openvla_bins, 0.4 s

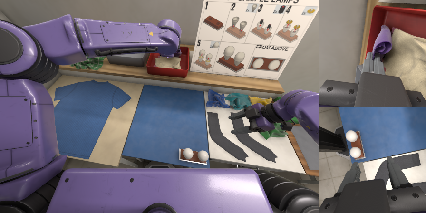R 336 82 482, -41 42 81, 20 -82 53, 60. L 49 -290 519, 13 -39 91, -8 91 40, 4. Base. Head 0 57. Camera 780, 0 -54 -84

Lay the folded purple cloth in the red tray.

128 128 128 128 128 128 161 127 137 127 124 128 128 17 128 128 128 128 128
